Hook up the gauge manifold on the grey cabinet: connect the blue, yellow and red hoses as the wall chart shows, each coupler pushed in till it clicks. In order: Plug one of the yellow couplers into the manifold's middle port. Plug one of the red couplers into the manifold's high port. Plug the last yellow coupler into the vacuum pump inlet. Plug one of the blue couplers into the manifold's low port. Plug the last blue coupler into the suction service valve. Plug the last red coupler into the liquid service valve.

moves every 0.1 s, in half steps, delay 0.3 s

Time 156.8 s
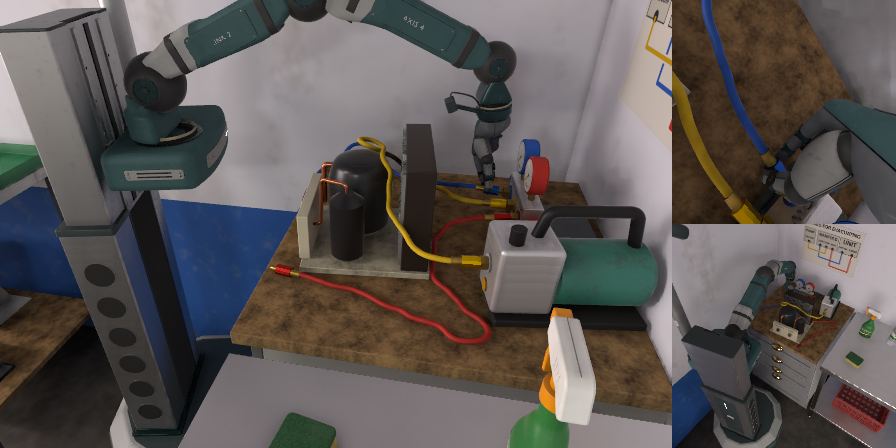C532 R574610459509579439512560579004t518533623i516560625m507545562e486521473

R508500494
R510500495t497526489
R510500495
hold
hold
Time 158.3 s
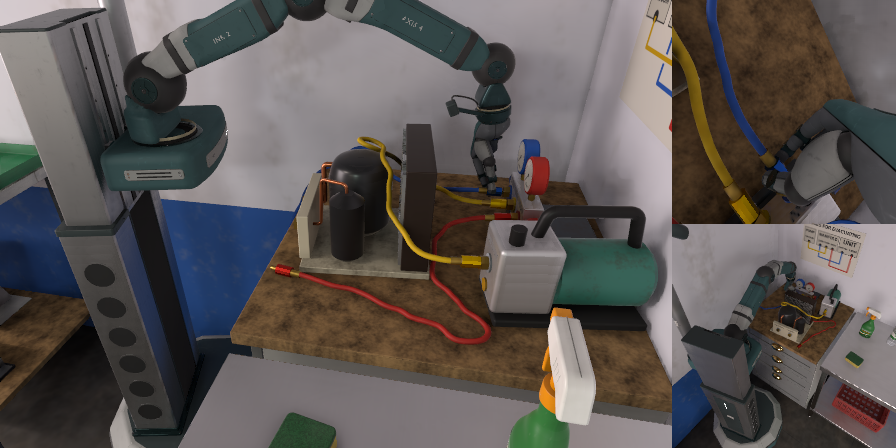C532 R574611457514578439507561579004t517534623i516560625m507545562e486521472

hold
hold
R511500497500502497500
R516500498500504497500
R517500497
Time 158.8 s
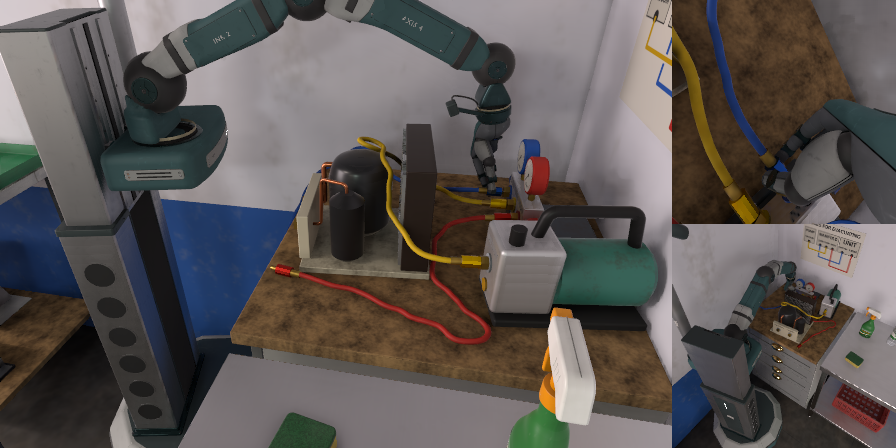C532 R574611457514578439507561579004t517534623i516560625m507545562e486521472

R517502494
R517500494
R518498495
Rt502528487i505471485
hold
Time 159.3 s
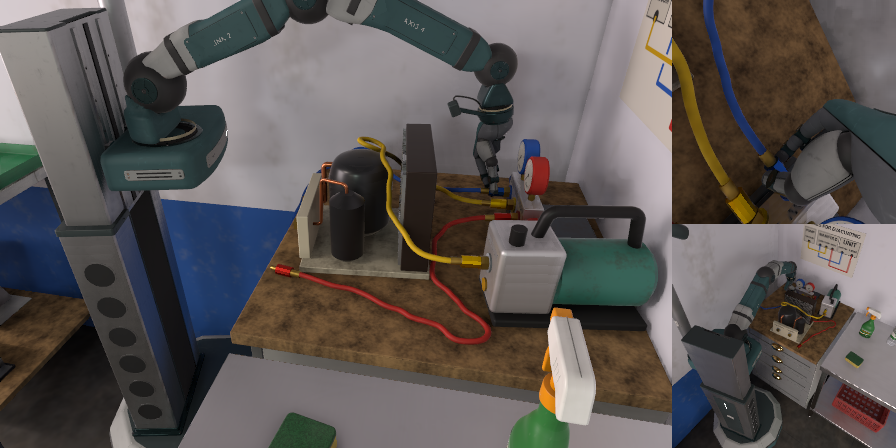C532 R576611457513578439509560579004t517533623i517560625m507545562e487523472

R513500495
hold
hold
hold
Rt498528488
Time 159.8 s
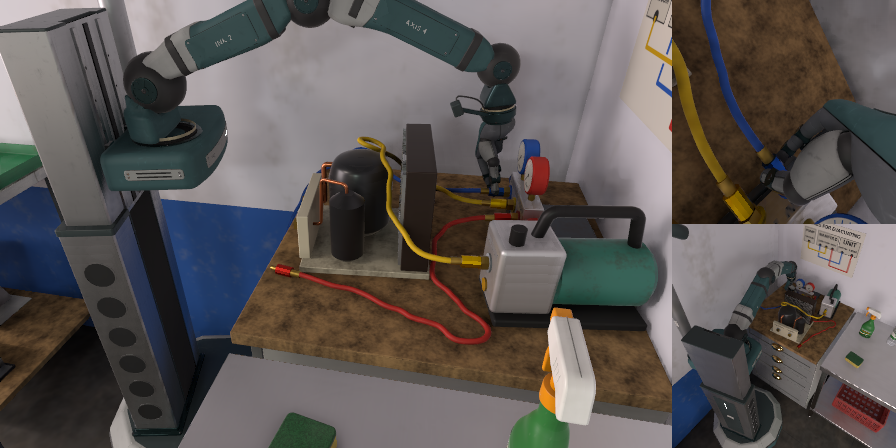C532 R577611457513578439508561579004t520534623i516560625m507545562e488524472

hold
R508500497500502497500t499515495i503484494
R503500497t501500500i500499500
R500500497t500498500i500502500
R494500497500500500500t500496500i499504500
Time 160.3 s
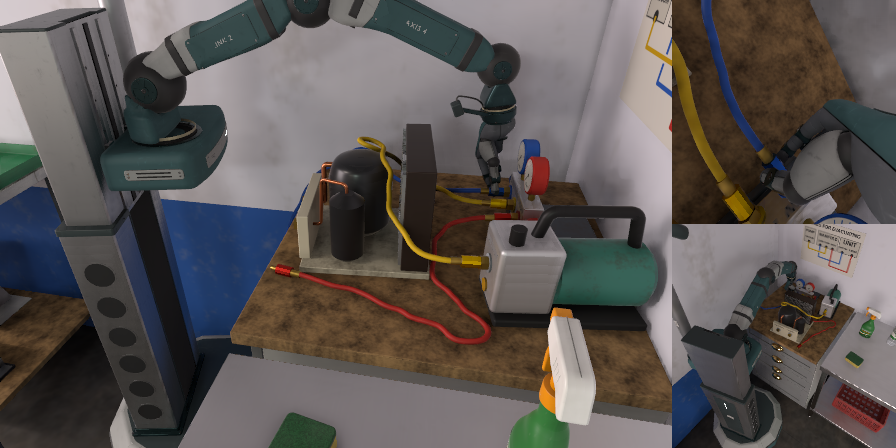C532 R577611457513578439508561579004t520534623i516560625m507545562e488524472

R492500500t498494500i499505500m500500502
Rt496494501i499506500m500498507
R495490506i500503500m500498508
R489472515500498500500t497498500i500501500m499499507
R481450518500496500500t498500500m500500502
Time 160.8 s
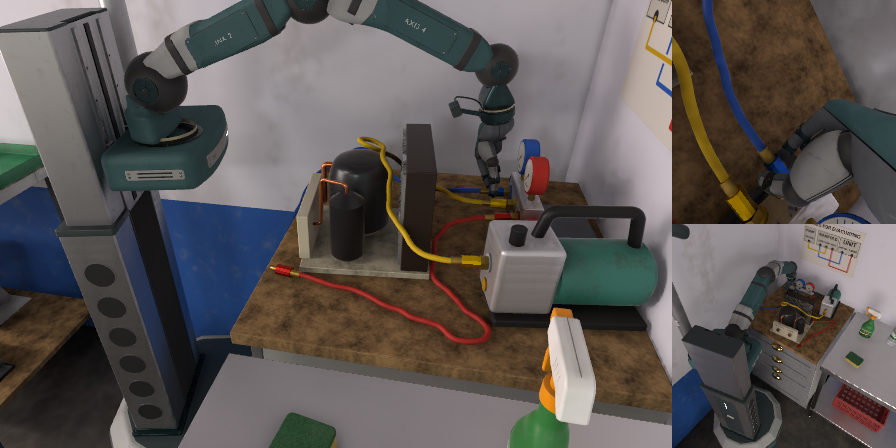C532 R576611457513578439509560579013t520528624i515566625m507545564e487521472

R476432514m500500502
R472426507m500500502
R468428505
R470446505m500501502
R486472503
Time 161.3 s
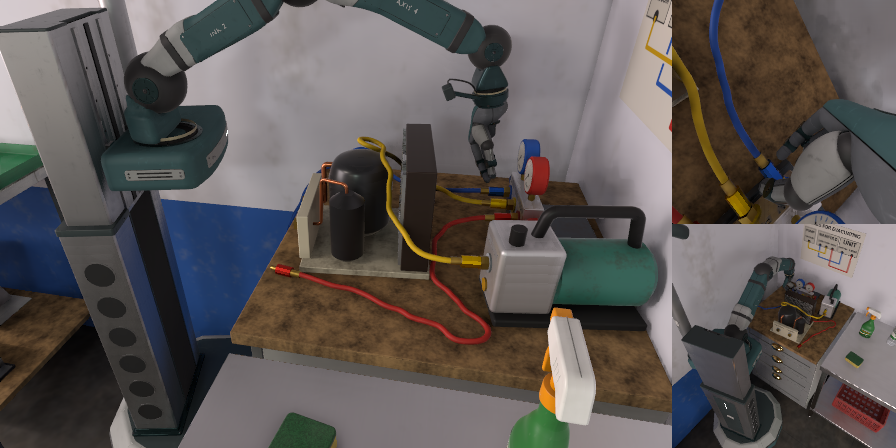C532 R572600460515578439508560579015t516526624i515568625m507543571e480511474

hold
hold
hold
R500492511501508501500t500496500i500504500
R504486525504518504500
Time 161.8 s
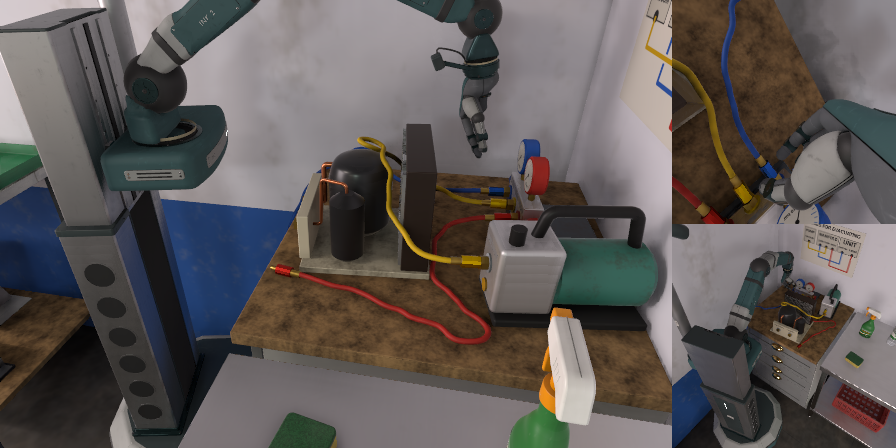C532 R567591461515578439508560579016t515526624i515568625m507544574e476506474

R506480538506528505500
R507476542506534505500
R507472545506536505500
R507474545504536507500
R501476542504536507500
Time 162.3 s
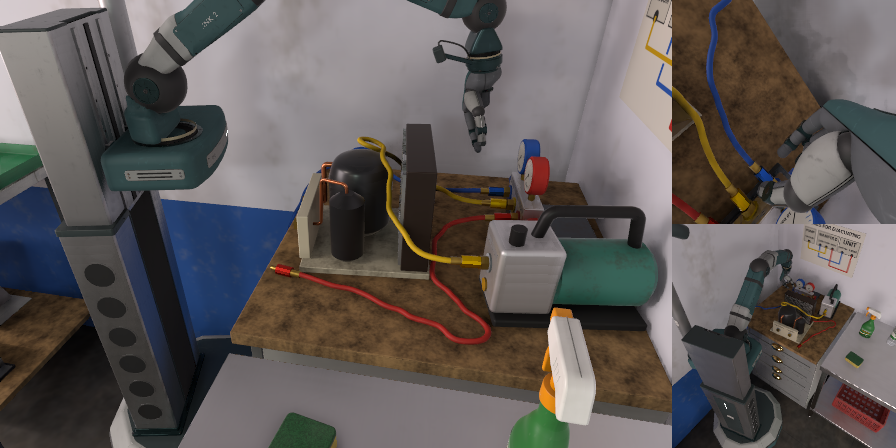C532 R568587467503580440518559579021t515522624i515572625m507544574e478508477

R493482537503536506500
R477486528504536504500
R467490518503536503500
R459492514503536503500
R459494514503536503500
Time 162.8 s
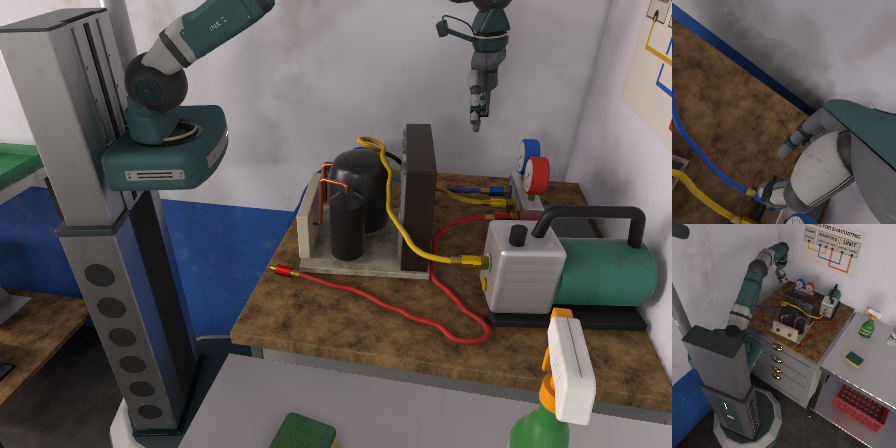C532 R567582478480582446540557572022t515522624i515572625m507544574e480510480

R458494516503536503500
R458494516502538504500
R459494514502538504500
R459494514502536504500
R458492513502536504500
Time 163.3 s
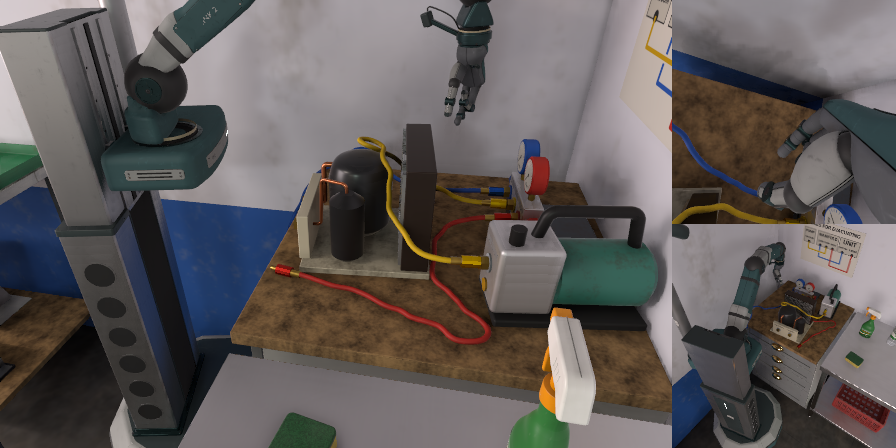C532 R555580482462582458560557557022t515522624i515572625m507544574e473502481

R458492513500536503500
R458494513500538503500
R458494513500538503500
R457494514500536503500
R457494514500536503500
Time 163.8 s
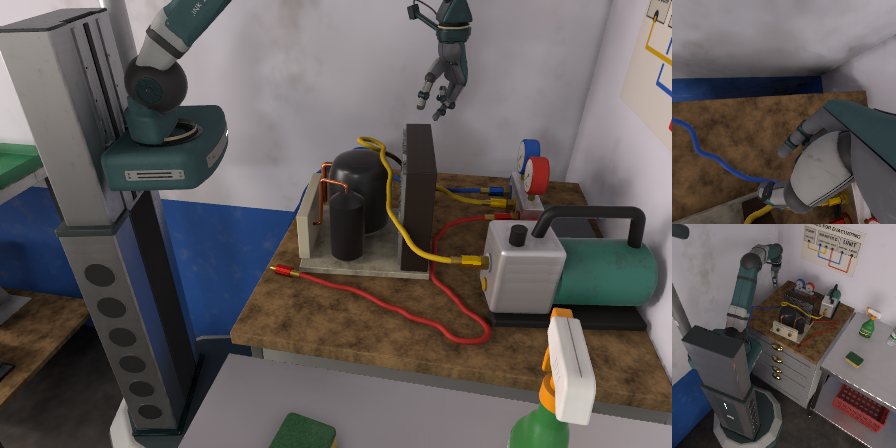C532 R544578486448582474574558535022t515522624i515572625m507544574e465494481

R461494513500534503500
R468496511500528503500
R480498506500516503500
hold
hold
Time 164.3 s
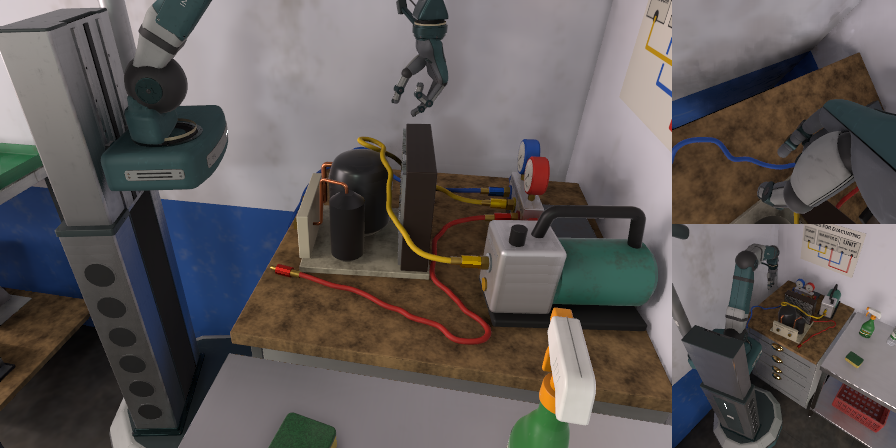C532 R533577490441580493580559510022t515522624i515572625m507544574e457488481

hold
B497500500
B487500500
B473500500
B459500499
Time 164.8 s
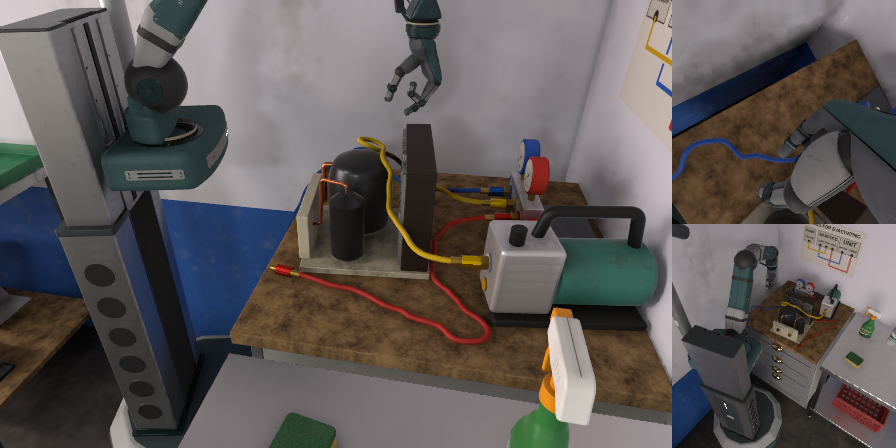C532 R531577491440580495580560506022t515522624i515572625m507544574e456488481

B448500499
B440500499
B437500499
B438500499
B442500500
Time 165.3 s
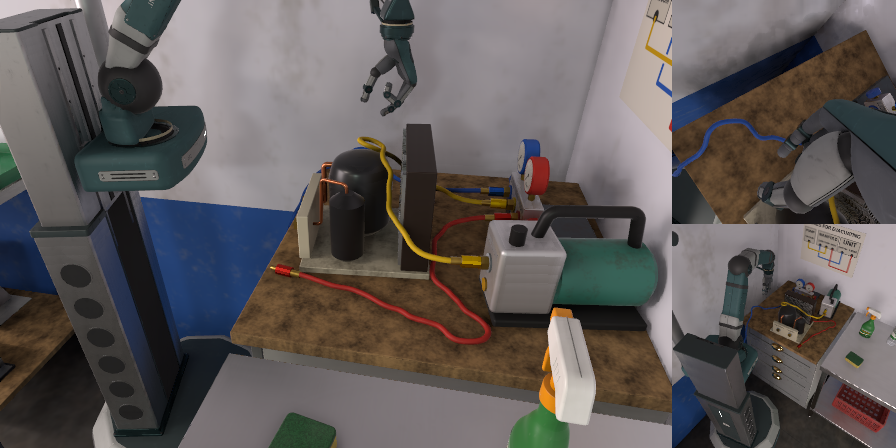C532 R512577490440580495579560506022t515522624i515572625m507544574e434488481

B450500500
B462500500
B476500500
hold
hold
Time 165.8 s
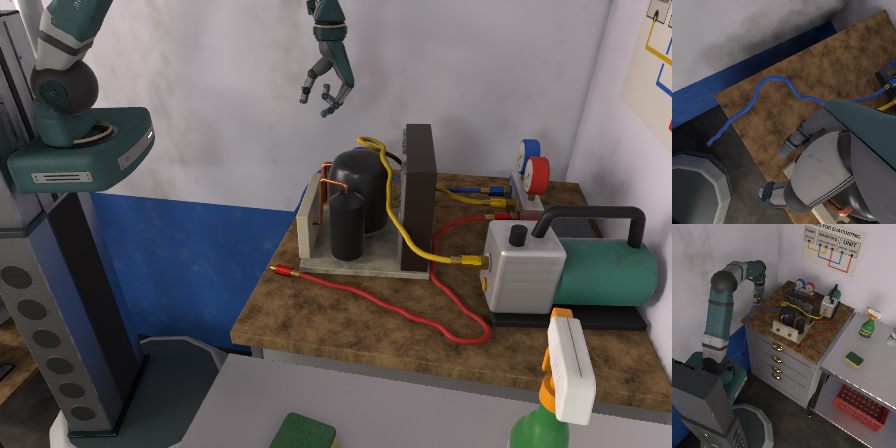C532 R482576490440580495580560506022t515522624i515572625m507544574e406488480

hold
hold
hold
hold
hold
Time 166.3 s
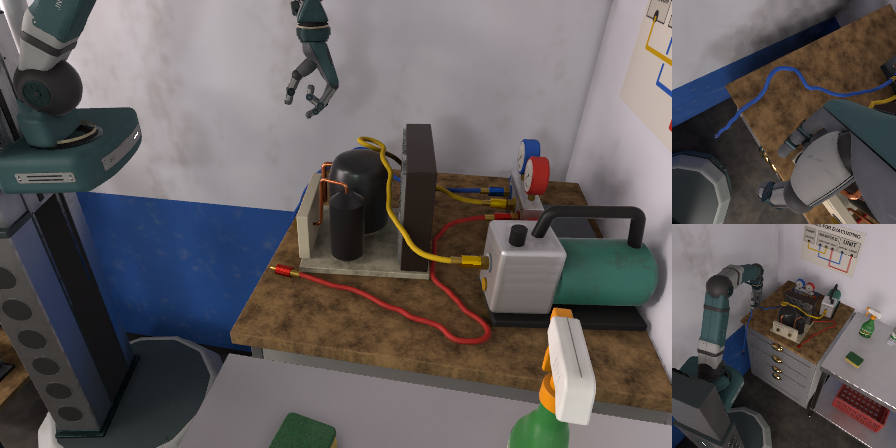C532 R479577490440580495580560506022t515522624i515572625m507544574e404488480

hold
R497502500500502500500
R492514500500508497500
R483528503501518493500
R473542505501526490500
